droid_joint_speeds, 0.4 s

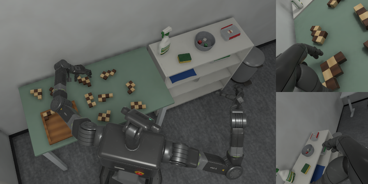R joints 7 63 44 127 -112 84 -87, 401 -418 472, 67 59 -45, 63 -77 -8, 96, tips 15 -12 123, 21 106 124, 4 106 125, -13 107 122, -28 104 102. L joints 43 48 -27 44 91 -76 -81, 504 477 48, 0 -1 -100, -57 82 -1, 95, tips 15 8 124, 24 -102 126, 6 -102 126, -10 -40 66, -21 -39 60. Torso joints 357. Base. Camera -316 -58 1661, 44 7 -89, 22 -98 3

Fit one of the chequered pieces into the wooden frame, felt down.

[0.00, 0.00, 0.00, 0.00, 0.00, 0.00, 0.00, 0.00, 0.000, 0.000, 0.000, 0.000, 0.000, 0.000, 0.000, 0.000, 0.000, 0.000, 0.000, 0.000, 0.000, 0.000, 0.000, -0.02, 0.00, 0.01, 0.00, 0.00, 0.02, -0.02, 0.02, 0.000, -0.004, 0.000, 0.000, 0.000, 0.000, 0.000, 0.003, 0.000, 0.000, 0.000, 0.000, 0.000, 0.000, 0.000, 0.000, 0.000, 0.000, 0.000]
